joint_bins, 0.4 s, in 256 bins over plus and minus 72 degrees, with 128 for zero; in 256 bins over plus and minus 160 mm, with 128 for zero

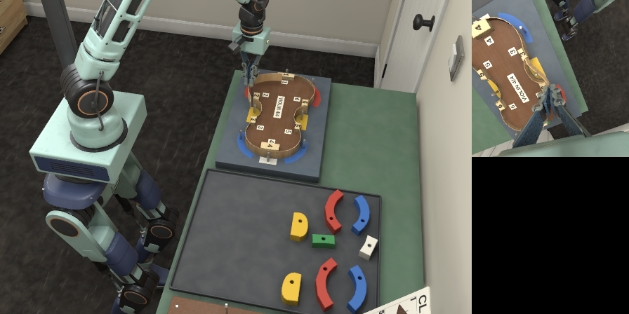R joints -38 30 9 103 -6 48 150, 371 346 130, -1 -1 -100, -99 17 0, 1. Torso joints 408. Base. Camera 578 -859 1150, -14 65 -75, 98 20 0

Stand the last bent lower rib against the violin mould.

118 142 129 107 125 136 145 0 128 128 128 128
